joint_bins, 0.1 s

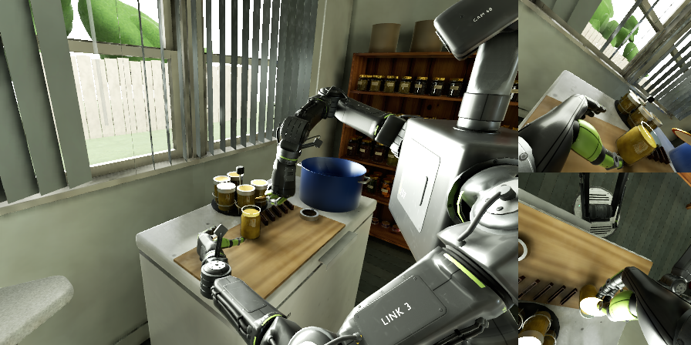R joints 110 46 -109 124 87 -77 -56, 415 -202 181, 58 -45 -68, -42 56 -72, 0, tips 15 41 124, 24 54 126, 6 54 125, -10 42 56, -22 42 51. L joints 42 14 -59 66 124 -27 -4, 534 -117 70, -26 -94 -21, -96 27 0, 88, tips 15 6 124, 20 -95 127, 4 -100 125, -12 -100 122, -27 -98 106. Torso joints 463. Base. Camera 309 562 527, 18 -92 -34, -98 -20 4

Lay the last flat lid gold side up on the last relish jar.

128 119 119 134 116 128 126 0 128 128 128 128 128 128 128 128 128 128 128 128 128 128 128 128 128 128 128 128 128 127 236 128 128 128 128 128 128 128 128 128 128 128 128 128 128 128 129 128 128 128
